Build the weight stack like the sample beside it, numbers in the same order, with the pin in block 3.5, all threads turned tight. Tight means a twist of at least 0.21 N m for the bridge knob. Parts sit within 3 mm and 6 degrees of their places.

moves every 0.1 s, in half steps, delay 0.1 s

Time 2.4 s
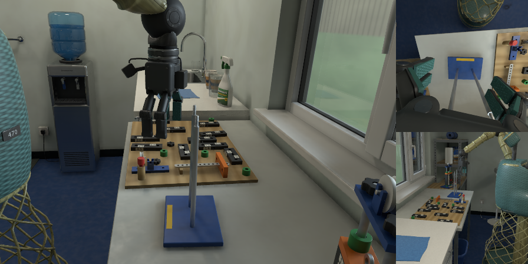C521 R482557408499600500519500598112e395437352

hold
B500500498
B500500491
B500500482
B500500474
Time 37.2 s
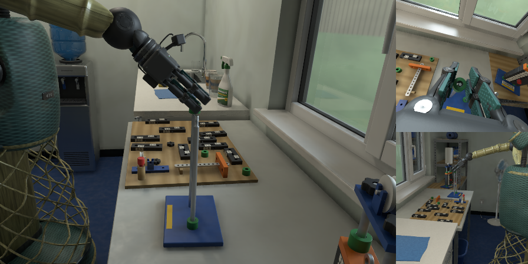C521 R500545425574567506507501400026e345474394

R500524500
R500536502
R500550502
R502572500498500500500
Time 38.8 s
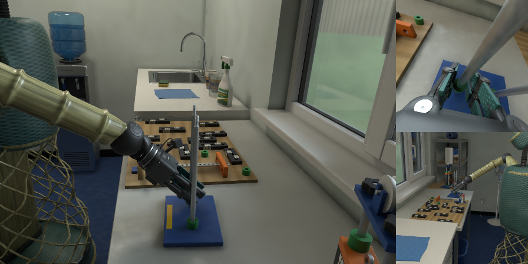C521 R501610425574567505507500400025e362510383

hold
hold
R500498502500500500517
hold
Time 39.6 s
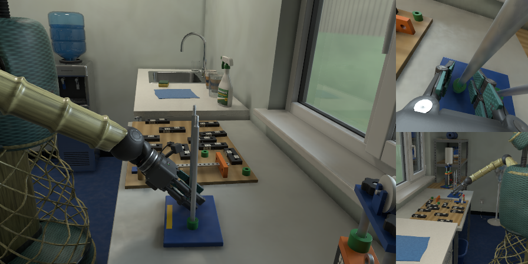C521 R500611425574567506507500400042e361511383

R444476501
R430468509502498500500
R436468528504498499510
R458472556507496497500
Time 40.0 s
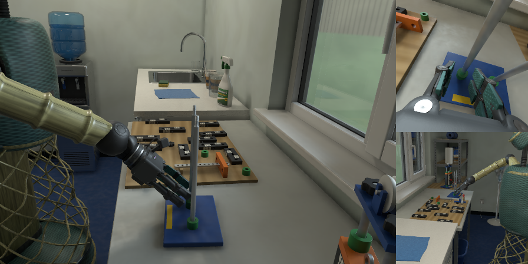C521 R488606426574566507508501400042e348509378

R477476581509496496500
R489478600510496494500
R494480607507496496500
R499480611505494495500
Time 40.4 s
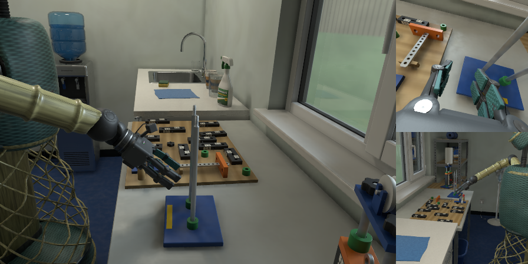C521 R483601444576563512511507401052e349513377

R506482614501494494500
R513486612497496495500
R522490610492498498500
R528494609488498499500
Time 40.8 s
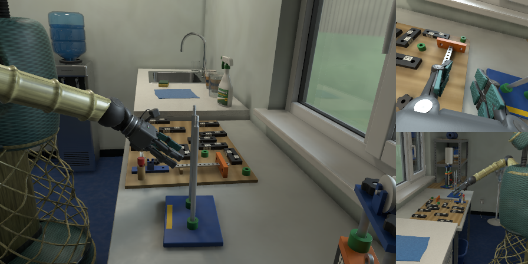C521 R485597468578561514514506401052e364513384

R533498608486498499500
R535500607486498497500
R533500606488498497500
R531502606493498496500
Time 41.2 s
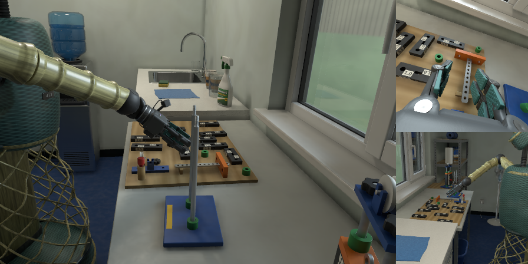C521 R492597491579561509515496401052e386509399

R531500606
R529500607501498496500
R528500611501498494500
R526502611504498493500
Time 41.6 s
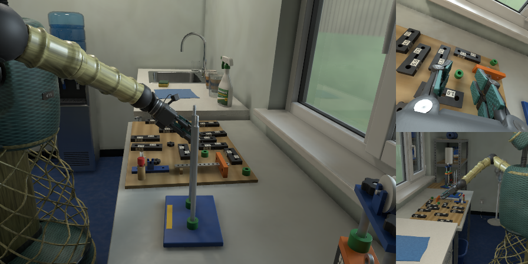C521 R498597514580559509516493402052e403510416

R523502606508498494500
R520500599510498492500
R518500584508498494500
R514498565507498496500
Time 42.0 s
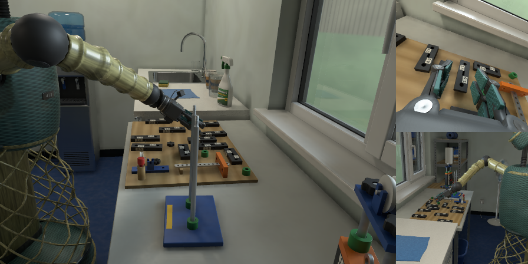C521 R503598537583555513517498401052e415516429

R507500539505498497500
hold
R500498502
hold
